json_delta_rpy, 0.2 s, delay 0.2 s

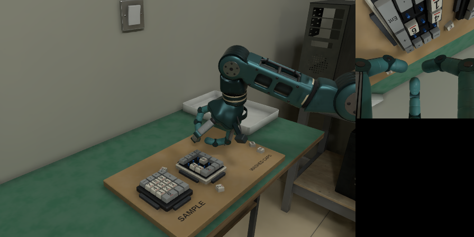R 523 -35 945, 60 -5 -80, 79 21 58, 27, tips 0 -22 136, 19 11 136, -19 11 136. Base. Camera 361 683 1350, 27 -86 -43, -95 -30 0

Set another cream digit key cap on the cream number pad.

{"arm": {"position": {"x": -13.7, "y": -19.3, "z": -2.6}, "rotation": {"roll": 9.9, "pitch": 0.9, "yaw": -15.2}}}
